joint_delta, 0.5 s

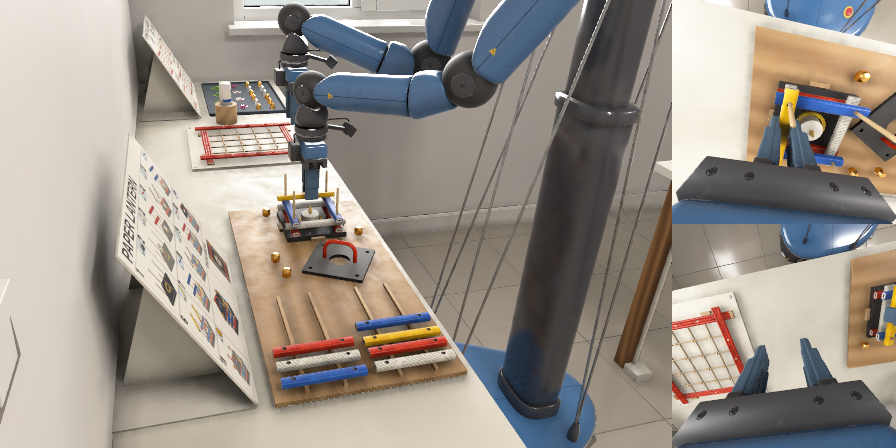R joints 19 7 104 0 -111 -19, 451 -343 169, 1 0 -100, 0 100 0, 45. L joints -41 26 59 0 -85 41, 461 -116 71, 0 0 -100, 0 100 0, 15. Torso joints 805. Base. Camera 721 1027 611, -24 -85 -47, -97 25 3

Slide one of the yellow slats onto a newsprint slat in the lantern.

L500500499500501500515 B500500500
